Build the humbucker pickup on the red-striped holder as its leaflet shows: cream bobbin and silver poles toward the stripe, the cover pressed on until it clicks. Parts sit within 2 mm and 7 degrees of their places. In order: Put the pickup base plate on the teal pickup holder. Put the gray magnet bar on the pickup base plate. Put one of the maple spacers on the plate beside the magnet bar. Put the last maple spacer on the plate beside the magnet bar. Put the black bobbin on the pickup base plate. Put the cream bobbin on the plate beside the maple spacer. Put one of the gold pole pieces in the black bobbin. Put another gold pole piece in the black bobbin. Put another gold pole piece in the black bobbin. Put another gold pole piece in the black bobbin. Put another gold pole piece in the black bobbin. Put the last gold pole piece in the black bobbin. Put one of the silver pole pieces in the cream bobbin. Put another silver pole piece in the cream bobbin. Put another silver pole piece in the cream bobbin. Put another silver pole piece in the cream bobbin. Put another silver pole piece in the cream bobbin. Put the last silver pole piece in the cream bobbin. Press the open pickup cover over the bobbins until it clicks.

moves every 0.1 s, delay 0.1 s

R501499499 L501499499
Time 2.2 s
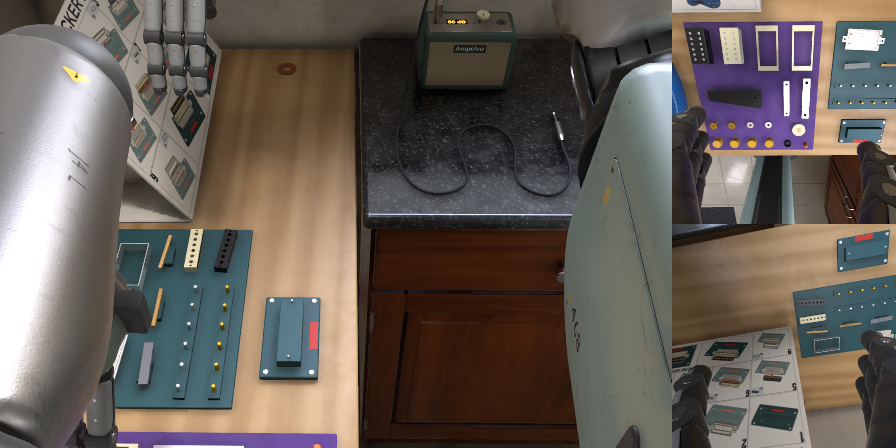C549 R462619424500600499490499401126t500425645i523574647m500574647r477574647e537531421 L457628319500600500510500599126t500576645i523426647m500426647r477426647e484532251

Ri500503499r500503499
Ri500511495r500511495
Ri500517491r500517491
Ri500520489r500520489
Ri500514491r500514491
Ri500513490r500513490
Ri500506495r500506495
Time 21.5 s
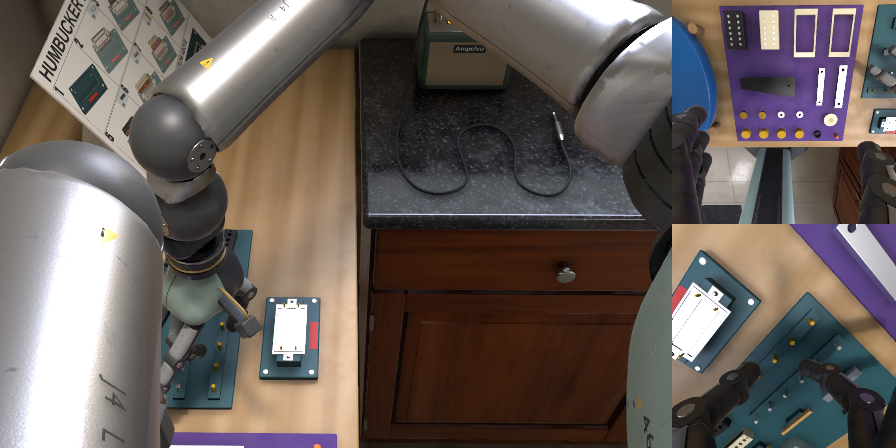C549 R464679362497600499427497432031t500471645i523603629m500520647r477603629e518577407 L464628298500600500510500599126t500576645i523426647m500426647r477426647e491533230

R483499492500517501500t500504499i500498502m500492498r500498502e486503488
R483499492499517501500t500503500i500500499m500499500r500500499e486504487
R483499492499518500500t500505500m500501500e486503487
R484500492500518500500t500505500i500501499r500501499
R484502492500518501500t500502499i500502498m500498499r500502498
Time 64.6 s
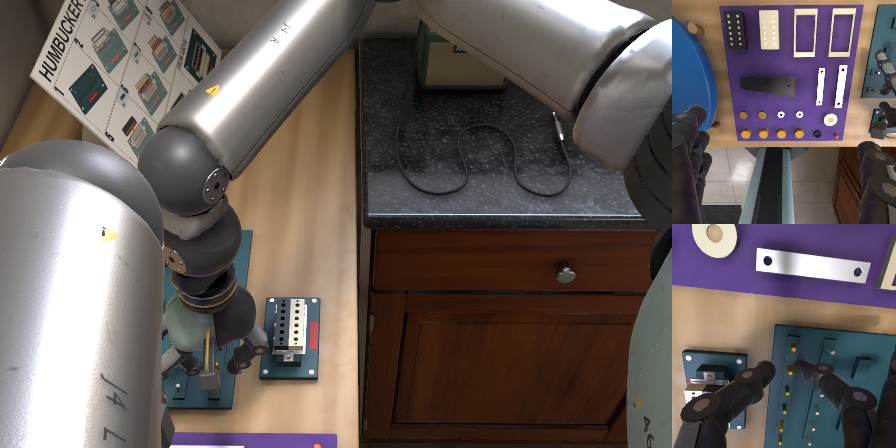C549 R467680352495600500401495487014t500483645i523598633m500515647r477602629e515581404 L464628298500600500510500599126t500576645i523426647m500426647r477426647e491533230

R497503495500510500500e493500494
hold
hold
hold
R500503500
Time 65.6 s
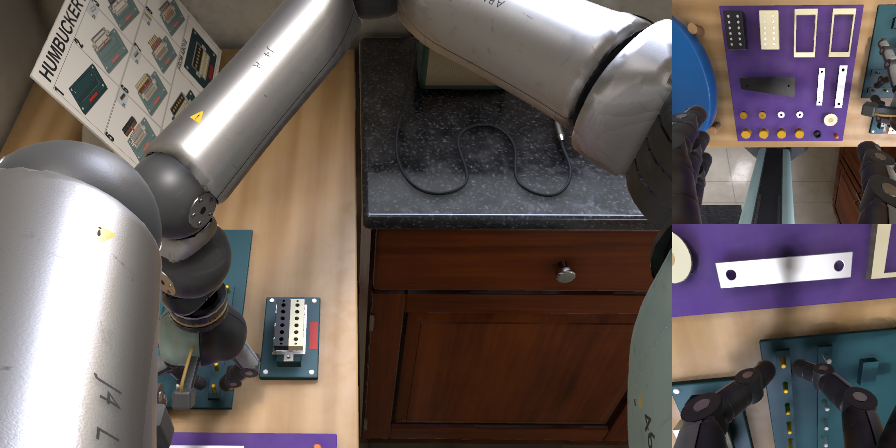C549 R465686351495600500400495502014t500483645i523602629m500515647r477602629e512583402 L464628298500600500510500599126t500576645i523426647m500426647r477426647e491532230

Rt500505500m500495500
Rt500505500m500495500
Rt500505500m500495500
Rt500501500m500499500
Rt500503498i500499502m500494497r500499501
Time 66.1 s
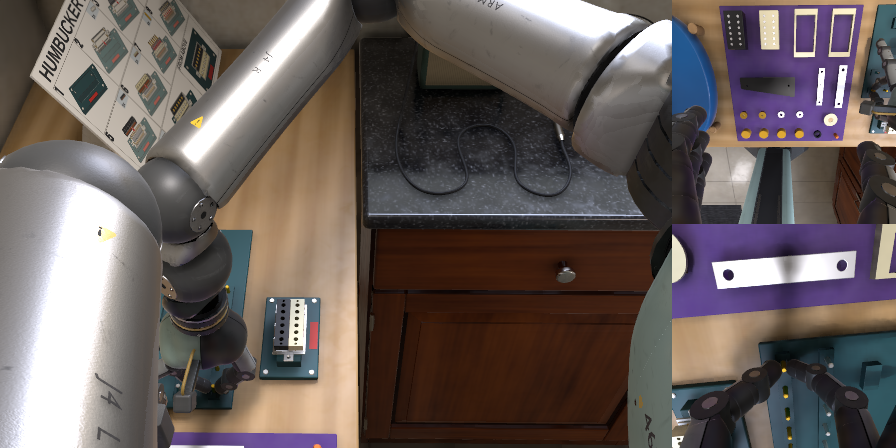C549 R465687351495600500400495502002t500489645i523602629m500509647r477602629e512584402 L464628298500600500510500599126t500576645i523426647m500426647r477426647e491532230

R501498499t500503498i500496503m500492496r500496503
R501494499t500505498i500494505m500491496r500494505
R501488499i500494505r500494505
R504482502i500494504m500493497r500494505
R509478505i500494505r500494505
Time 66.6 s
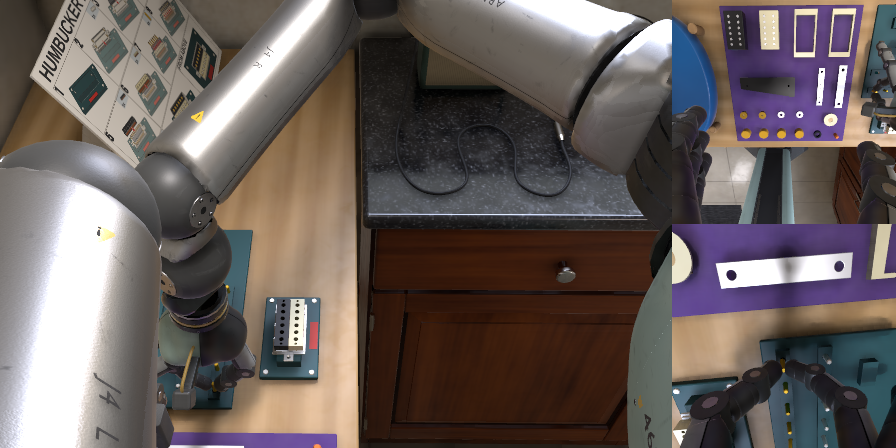C549 R465684351495600500400495502001t500490645i523597633m500508646r477597634e512583402 L464628298500600500510500599126t500576645i523426647m500426647r477426647e491532230

R517479512i500493504r500496503
R524482518500500500500i500495504r500499500
R526490519i500495503
R523498517
R518502512500499500500
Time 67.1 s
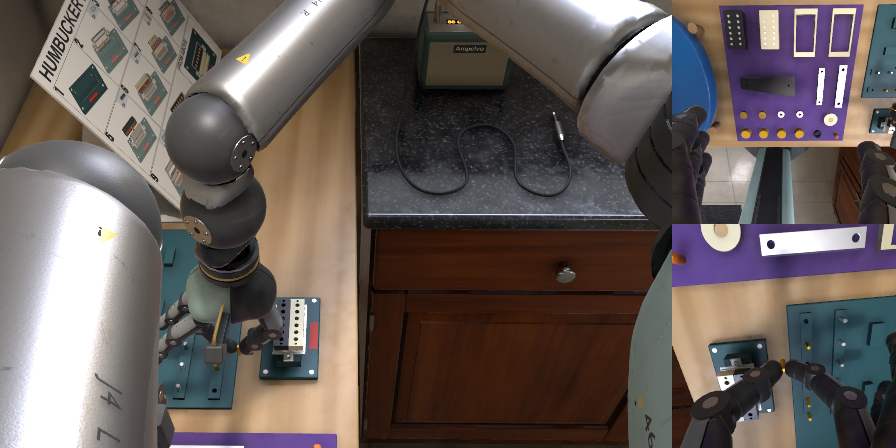C549 R475675359494600500400494502001t500490645i523589639m500508646r477590639e523579411 L464628298500600500510500599126t500576645i523426647m500426647r477426647e491532230

R513502508
R507501503
R503500500
hold
hold
R505499500500500499500e500496500
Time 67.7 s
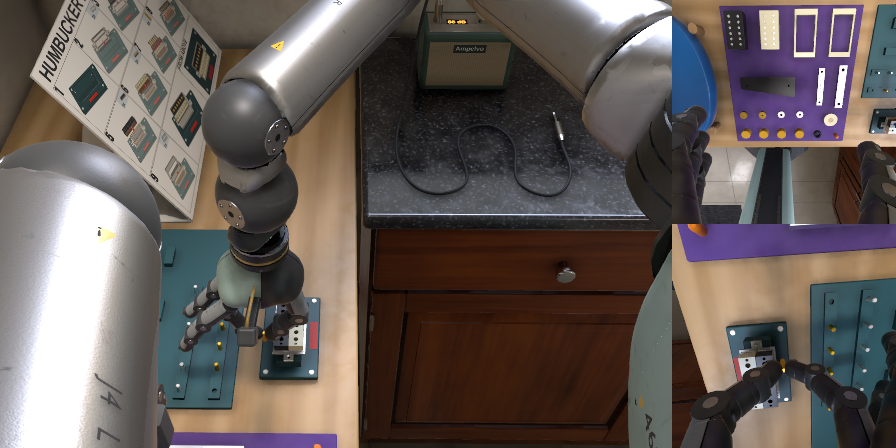C549 R480676363494600500400494501001t500490645i523587640m500508646r477589640e530581415 L464628298500600500510500599126t500576645i523426647m500426647r477426647e491532230

R509500501500500498500
R511500501501500498500
R511500501501500498500
R507501501
R503502501500500499500
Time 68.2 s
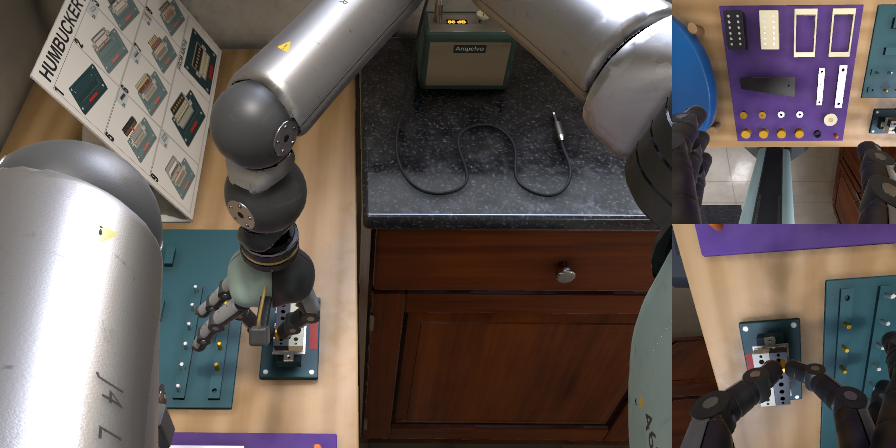C549 R484677364497600500400497501001t500490645i523587640m500508646r477589640e531580415 L464628298500600500510500599126t500576645i523426647m500426647r477426647e491532230

R501502501
R500502500
R500501500
hold
R501501499
